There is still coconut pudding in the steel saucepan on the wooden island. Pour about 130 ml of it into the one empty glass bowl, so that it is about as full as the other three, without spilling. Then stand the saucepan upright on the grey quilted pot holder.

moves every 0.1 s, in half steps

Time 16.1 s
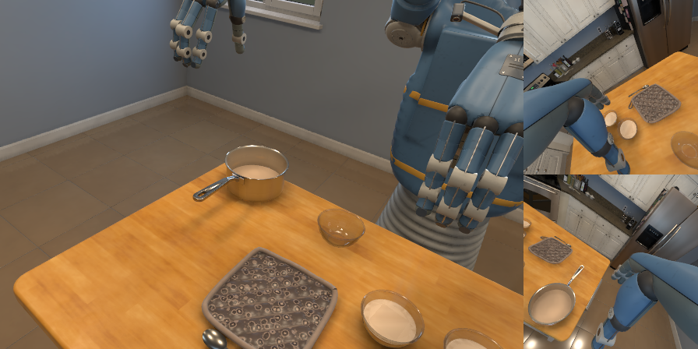C533 R477565492500600500442500418153t526483696i537667699m507668700r478668694e586463492 L581576375500600500558500582154t526517696i537333698m507332700r478331694e706469402

R504496501 L504496501
Rt511506502i500505498m500501500
Rt559542501i503524489m500514498r499506498
Rt592589480i506545473m500536493r498519493
Rt581628447i509554461m501555481r494546477
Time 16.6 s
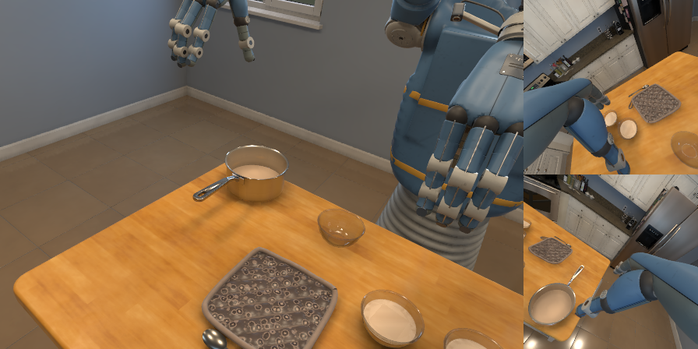C533 R477565492500600500442500418128t606542690i541697684m507694696r477682689e586463492 L581575375500600500557500582154t526517696i537333698m507332700r478331694e706469402

Rt518637425i507537470m501557468r494546474
Rt473599440m501531479r494538473
Rt469547472i501508491m500520481r497514487
Rt484512495i500501498m500507493
Rt498500501i498475513m500488509r501492506
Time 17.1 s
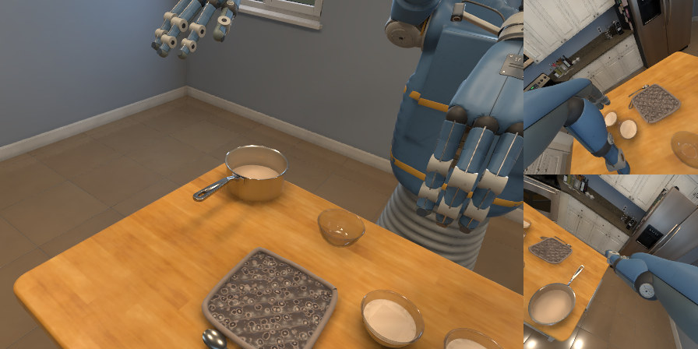C533 R477565492500600500442500418044t598660622i546719666m508743665r470725661e586463492 L581575375500600500557500582154t526517696i537333698m507332700r478331694e706469402

Rt504496504i496437515m500443526r503464520
Rt506494504i496419502m501412518r505428519
Rt506493504i498438488m501418498r505426504
Rt504496502i499471488m500452488r503443490
Rt503497501
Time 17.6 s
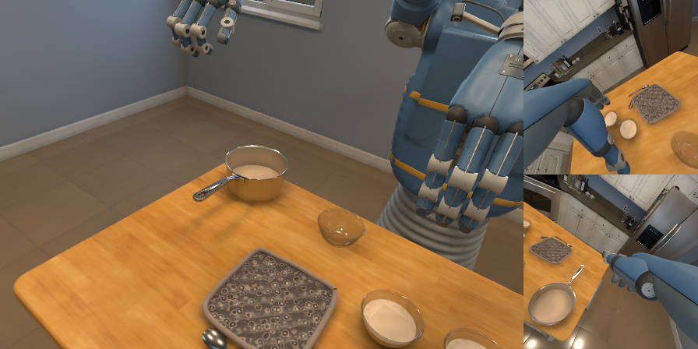C533 R477565492500600500443500418000t605653627i541630668m508639679r476635673e586463492 L581575375500600500557500582154t526517696i537333698m507332700r478331694e706469402

Rm500494497r500488496
Ri500496498m500493497r501490495
R505502495i499479489m500475487r501475486
R509510484i499480489m500477488
R515524468496494501500i499481488m500479487r501480487
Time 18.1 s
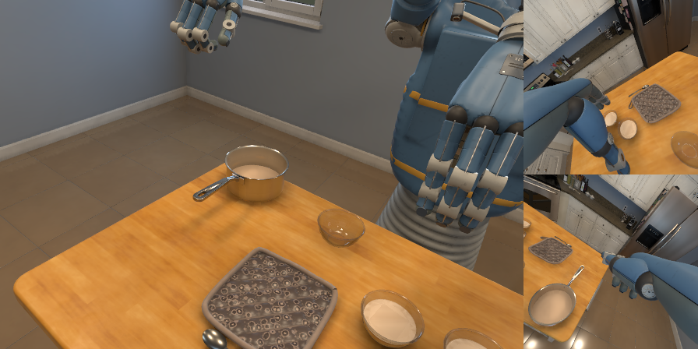C533 R477566491500600500442500418000t606652627i540610657m508614666r477606658e586463492 L581575375500600500557500582154t526517696i537333698m507332700r478331694e706469402

R519540450492488502500i500484486m501482484r501484485
R526554434489482505500i500493494m500493494r501494494
R529568421484476504500t499500500i500497498m500497497r500497497
R533574412481470505500t497502499i500498497m500497497r500498497
R533578410479468505500t494503499i500497497m500497497r500497497
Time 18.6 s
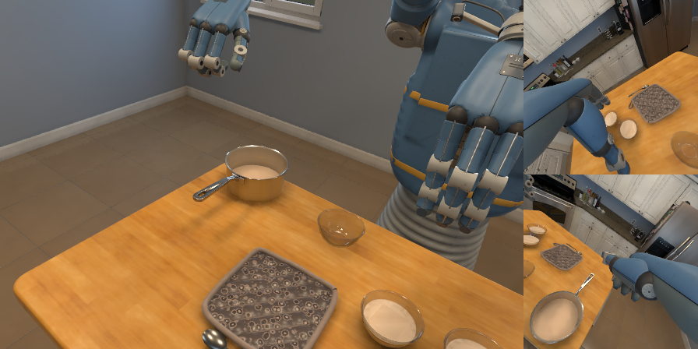C533 R482579475499600491456491411000t604653627i540599647m509601654r478594647e584465491 L581575375500600500557500582154t526517696i537333698m507332700r478331694e706469402

R533580410477466505500t492504499i500497497m500496496r500497497
R535580410477466505500t493503499i500497497m500497497r500497497
R534578408477466505500t493503499 L504498501
R534578408477466505500t494502499
R532580406476468503500t510495502i500499498m500499498r500498497
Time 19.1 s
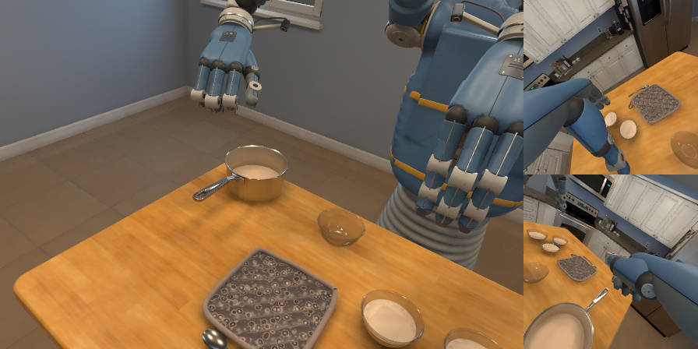C533 R489596455500597476480477405000t594658625i540595643m509597651r478591643e573472491 L581576375500600500557500582154t526517696i537333698m507332700r478331694e706469402

R532580406476468503500
R530580407476468503500
R532580408477466505500e426592480
R530580409475466506500e427600478
R532580408475466506500
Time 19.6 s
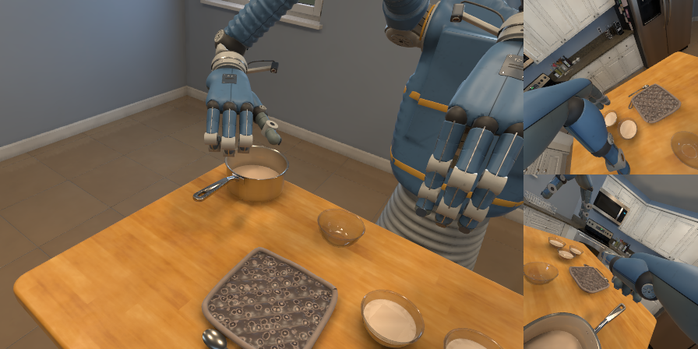C533 R495614435505592462504462408000t606652627i540595642m509596649r478589641e559486487 L581576375500600500557500582154t526517696i537333698m507332700r478331694e706469402

R529576413479472505500
R527568422482478504500
R522554437486486503500
R518538453490492502500
R512520471
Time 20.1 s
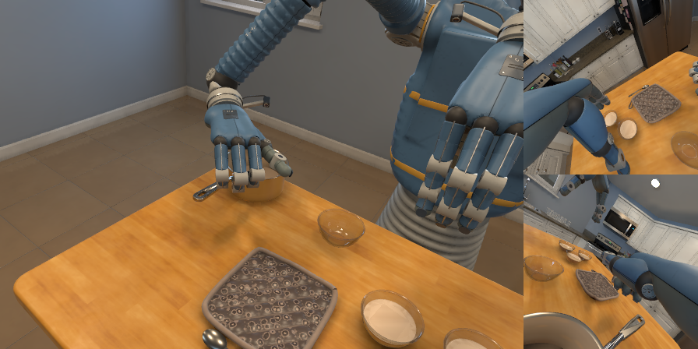C533 R500626421509588454517453413000t606652627i540595642m509596649r478589641e551501484 L581576375500600500557500582154t526517696i537333698m507332700r478331694e706469402

hold
hold
R504498501
hold
hold
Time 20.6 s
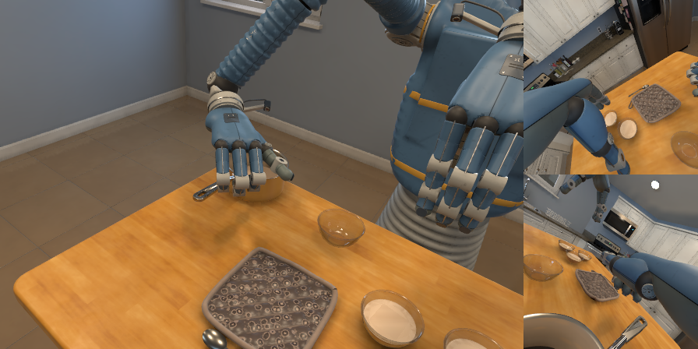C533 R500627419509588453517453414000t606652627i540595642m509596649r478589641e551503483 L581576375500600500557500582154t526517696i537333698m507332700r478331694e706469402

hold
hold
R504494501
R507492503
hold
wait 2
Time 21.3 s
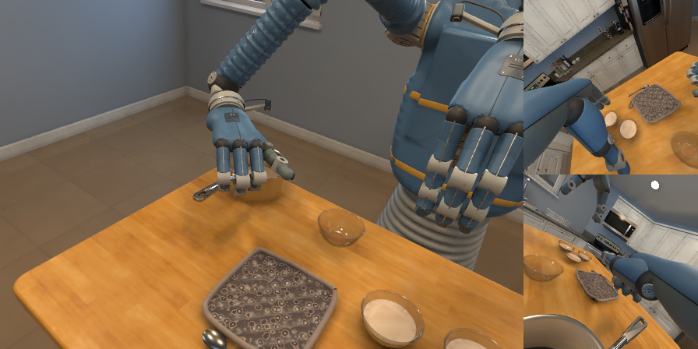C533 R500627420509588453517453414000t606652627i540595642m509596649r478589641e551502483 L581576375500600500557500582154t526517696i537333698m507332700r478331694e706469402

hold
R502512501
R504528501
R504554501500498500500
R500568502500500500500
R486564509500506500500
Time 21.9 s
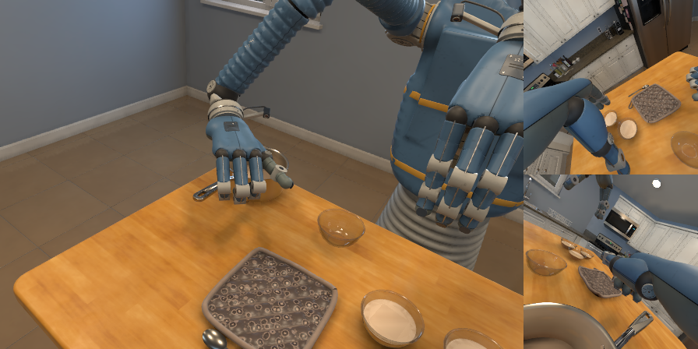C533 R500634419510588454517453413000t606652627i540595642m509596649r478589641e548508482 L581576375500600500557500582154t526517696i537333698m507332700r478331694e706469402

R465546518500514500500
R445520529500524502500 L504496501
R433504538499530502500
R427498548500534502500
R425496556500534500500
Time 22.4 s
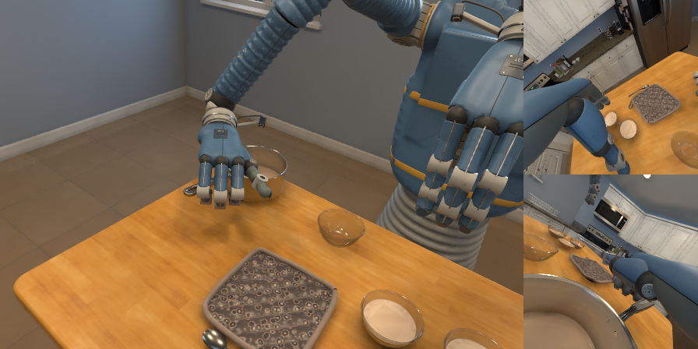C533 R489641425502588453504453412000t606652627i540595642m509596649r478590641e543512486 L581576375500600500557500582154t526517696i537333698m507332700r478331694e706468402

R428496562500536500500
R434496569500536502500
R443496573500536502500
R448496578500536502500
R457496582500534502500e486496520
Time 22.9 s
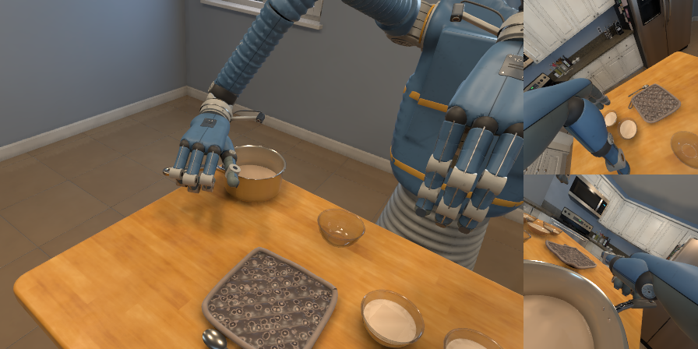C533 R474641438491588454482453414000t606652627i540595642m509596649r478590641e539509492 L581576375500600500558500582154t526517696i537333698m507332700r478331694e706469402

R464496582500534502500r501500500e488498517
R473496580500532500500
R481496576500530500500
R489496568500526500500
R494496561500522502500r500499499
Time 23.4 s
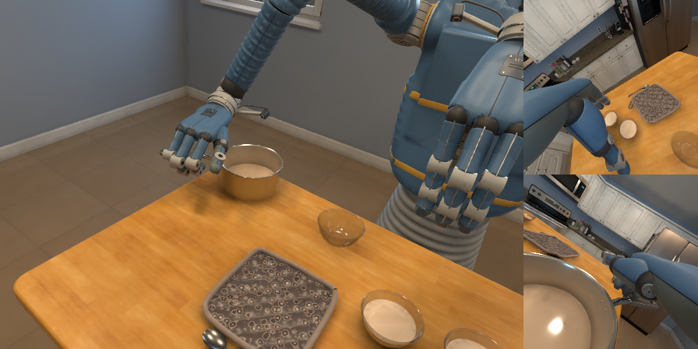C533 R467641454480588457463453420000t606652627i540595642m509596649r479591642e537505496 L581576375500600500557500582154t526517696i537333698m507332700r478331694e706469402

R497496548500518502500
R501496539502516500500r499498499
R502496528502512500500
R503496520502510500500
R503496512
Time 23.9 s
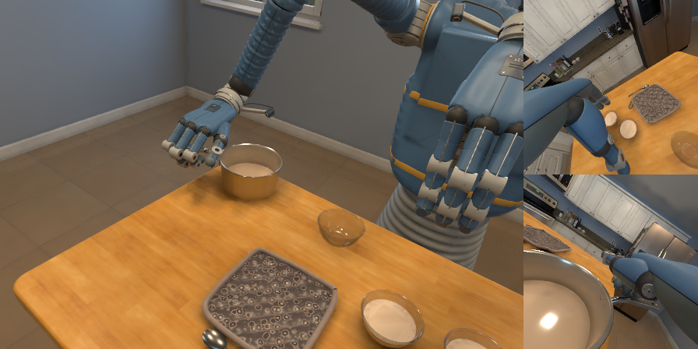C533 R466641462476588460454453424000t606652627i540595642m509596649r478589641e537503498 L581576375500600500557500582154t526517696i537333698m507332700r478331694e706469402

hold
hold
hold
R505494503498496500500
R505494503498490499500
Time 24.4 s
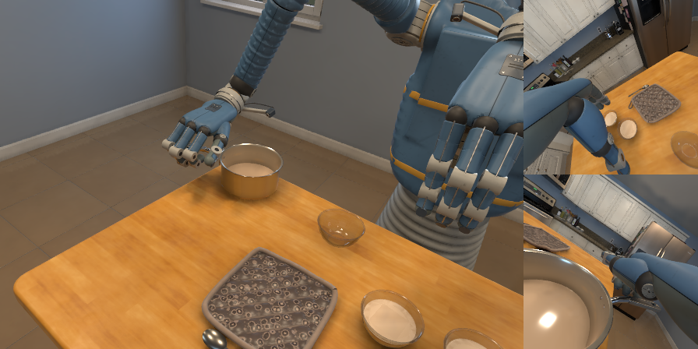C533 R466641463475588460454453425000t606652627i540595642m509596649r478589641e537503498 L581576375500600500557500582154t526517696i537333698m507332700r478331694e706469402

R506496507497480495500r500501500
R506496507494472493500
R504498509494466491500
R504502509493460489500
R502502510493458487500
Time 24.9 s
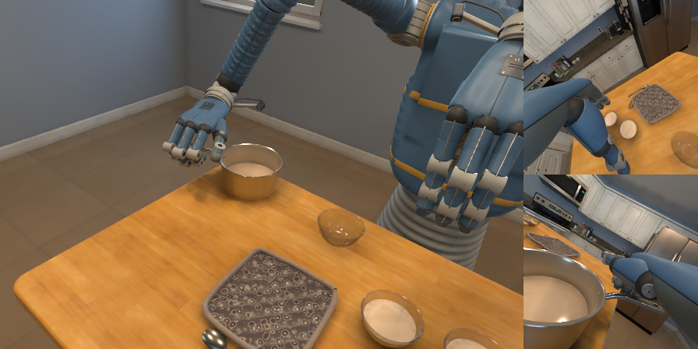C533 R467641464488588454467453418000t606652627i540595642m509596649r478590641e531508504 L581576375500600500557500582154t526517696i537333698m507332700r478331694e706469402

R502504508493456487500
R502506508493458487500
R501506506491460490500
R499506504491464490500
R499506502494466491500
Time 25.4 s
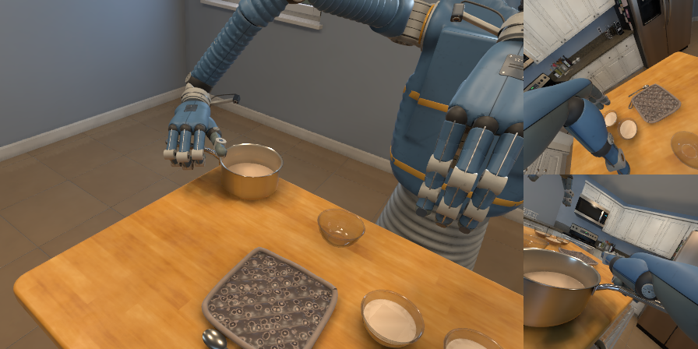C533 R468643465511586450490451414000t606652627i540595642m509596649r478590641e523522511 L581576375500600500557500582154t526517696i537333698m507332700r478331694e706469402

R499506502494472493500
R500510502497476495500
R502520501497486497500
R502530501
R504532499
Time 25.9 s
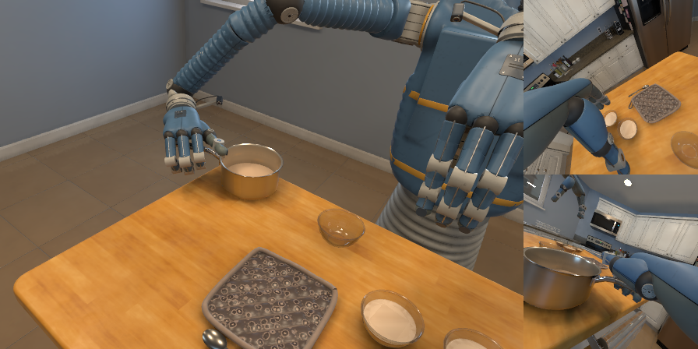C533 R468646465524584451502449414000t606652627i540595642m509596649r478590641e519534514 L581576375500600500557500582154t526517696i537333698m507332700r478331694e707469402

R502528501
hold
hold
hold
Ri500493486m500492485r500493485
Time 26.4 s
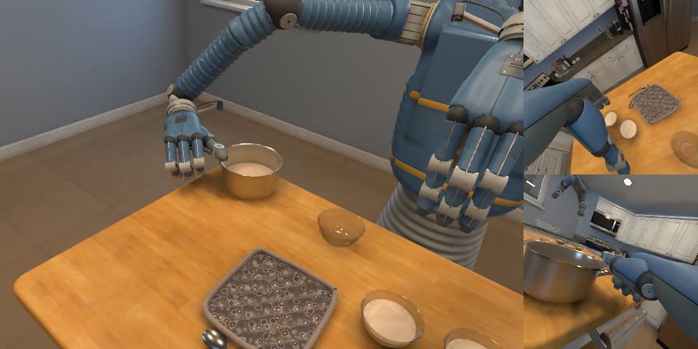C533 R468650465523584451501449414000t606652627i540595642m509596649r478590641e519537515 L581575375500600500557500582154t526517696i537333698m507332700r478331694e706469401

R504502499i500491484m500489482r500491482
Ri500490483m500489482r500490482
Ri500490483m500489481r500490481
Ri500492486m500492484r500492485
Ri500500501m500500501r500500501
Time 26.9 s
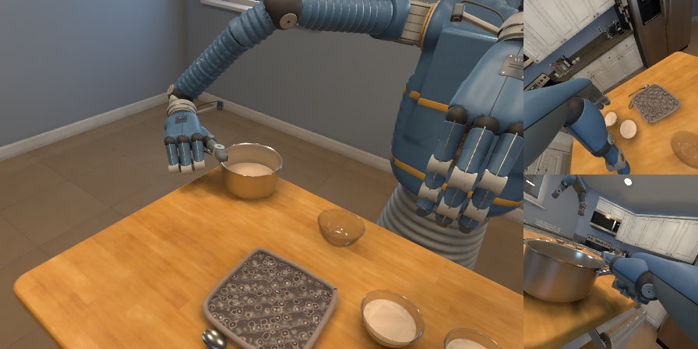C533 R468650465523584451502449414000t606652627i540579615m509580619r478575611e519537515 L581576375500600500557500582154t526517696i537333698m507332700r478331694e706469401

Ri500500501m500500501r500500501
Ri500501500m500501500r500501500
Ri500500499m500500499r500500499
Ri500500498m500500498r500500499
Rm500500498r500500499
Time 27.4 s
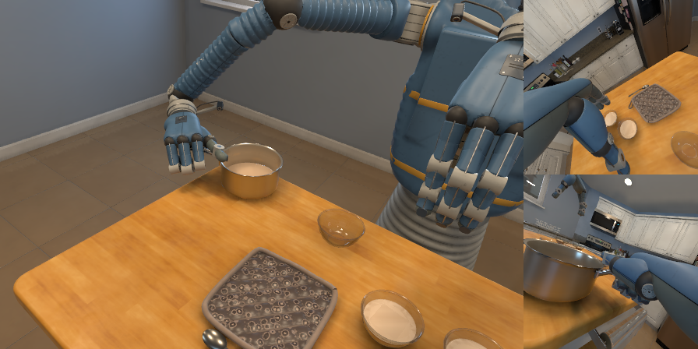C533 R468650465523584451502449414000t606652627i540580615m509581620r478575613e519537515 L581576375500600500557500582154t526517696i537333698m507332700r478331694e706469401

Ri500499497r500500497
Ri500500497m500499497
Ri500500497m500500497r500500497
Ri500500497m500500497
Ri500500497m500500497r500500497
Ri500500497m500500497
Ri500500497m500500497r500500497
Ri500500497m500500497
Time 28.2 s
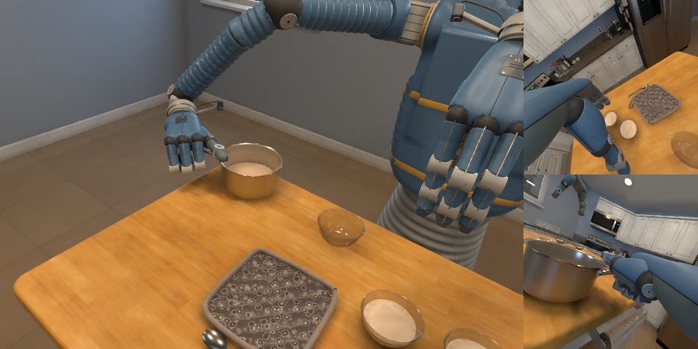C533 R468650465523584451502449414000t607652627i540580608m509580612r478575606e519537515 L581576375500600500557500582154t526517696i537333698m507332700r478331694e706469401

Rm500500497r500500498
Ri500500497m500500497r500500498
Rm500500497r500500498
Rm500500497r500500498
Ri501500497m500500497r500500498
Rm500500497r500500498
R502494500m500500497r500500498
R504486499i500500497m500500497r500500498
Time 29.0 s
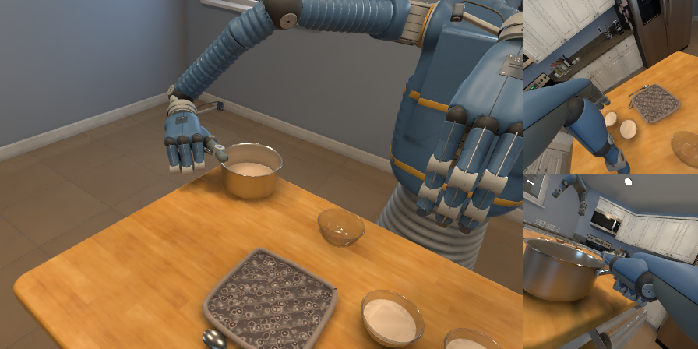C533 R468650465523584451502449414000t607652627i541579605m509580605r478575601e519537515 L581576375500600500557500582154t526517696i537333698m507332700r478331694e706469401

R504474499499500496500m500500497r500500498
R506462499500502492500r500500498
R506448501502502489500m500500497r500500498
R508436500503502487500r500500498
R508424500505502485500m500500497r500500498
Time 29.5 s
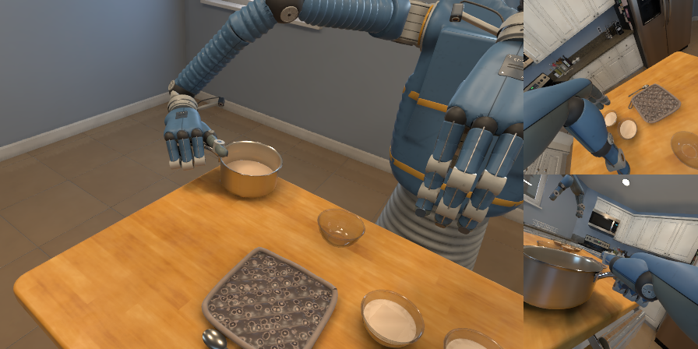C533 R468645465523584450500449414000t607652627i540576608m509579603r478576598e520532514 L581576375501600500557500582154t526517696i537333698m507332700r478331694e707469402

R510416500504502483500t494503499m500500497r500500498
R508408500504502483500t493504499r500500498
R509412502t492504498m500500497r500500498
R507424503t493503498r500500498
R507442503t494502499m500501497r500500498
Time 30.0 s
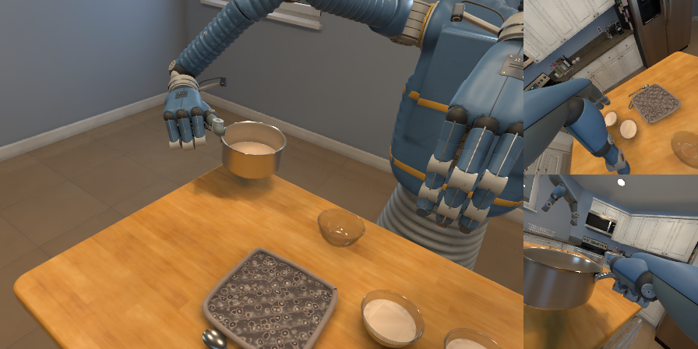C533 R469630465525583451496450413000t597656626i540576608m509577600r478575596e523519513 L581576375501600500557500582154t526517696i537333698m507332700r478331694e707468401

R506460501t494502499m500501497r500500498
Rt495502499r500500498
R504484501m500501497r500500498
Rm500501497r500500498
Rr500500498
R505488503501500487500t499500500m500501497r500500498
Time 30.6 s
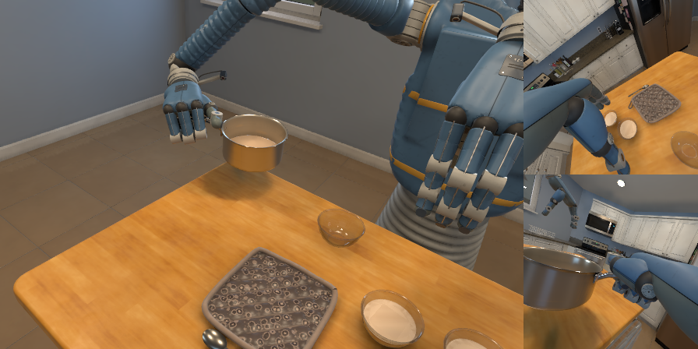C533 R469626465526583451497450413000t591659624i540576608m509576598r478573594e524516513 L581576375500600500557500582154t526517696i537333698m507332700r478331694e707469402

R504488501503500485500r500501498
R504488501503500485500m500501497r500501498
R504490501503500485500r500501498
Rm500501497
Rr500501498
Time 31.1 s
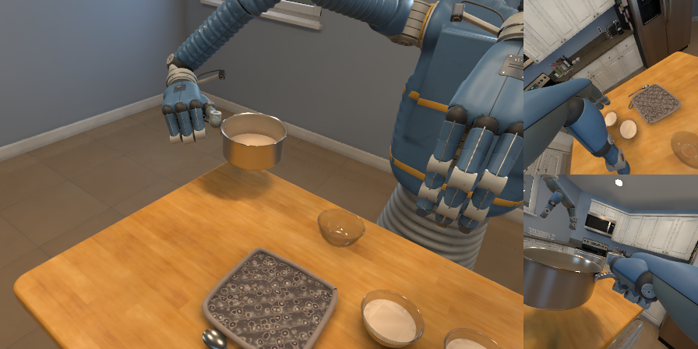C533 R470626465528583452495451413000t590659624i540576608m509576598r478573593e523517513 L581576375500600500557500582154t526517696i537333698m507332700r478331694e707468402

R505488503502500489500r500501498
Rm500501497
R504488501r499501498
R504490499r499501498
R508490490502496489500m500501497
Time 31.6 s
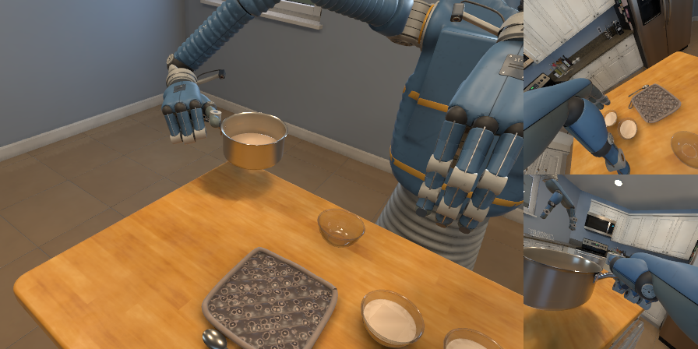C533 R470626465529582451495451413000t590659624i540576607m509576597r478572592e523517513 L581576375500600500557500582154t526517696i537333698m507332700r478331694e707468402

R515490478502492489500r500501497
R524488460502488489500
R534488441502484491500
R544488422500478492500m500501497r500501497
R552490406500474492500
